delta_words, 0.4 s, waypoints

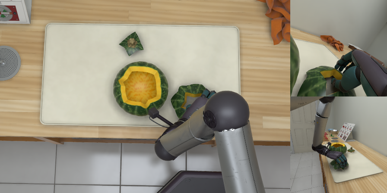R 186 1393 241, 28 83 49, 66 -53 53, 27, tips 15 21 124, 21 63 126, 4 64 125, -13 59 122, -27 59 109. Base. Camera 1425, 0 99 17, 100 0 0

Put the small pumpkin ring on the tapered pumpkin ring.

R left 1 up 3 near 1 ccw 1 close 19t500511498i499493498m500494499r500498500l500499500 B500500500
